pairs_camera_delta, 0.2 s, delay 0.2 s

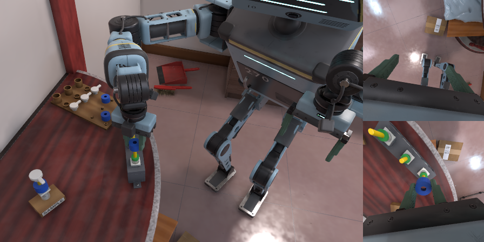R -137 66 847, -9 70 71, 94 29 -16, 33. L 305 53 707, -8 71 70, -77 -49 40, 110. Base. Camera 805, 9 -71 -70

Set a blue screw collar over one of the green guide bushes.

R: position x=+0 y=+2 z=+2 rotation rx=-0.2 ry=+0.1 rz=+0.1 grip=-4 | L: position x=+0 y=+0 z=+0 | base forward=+0 left=+0 turn_left=+0.0
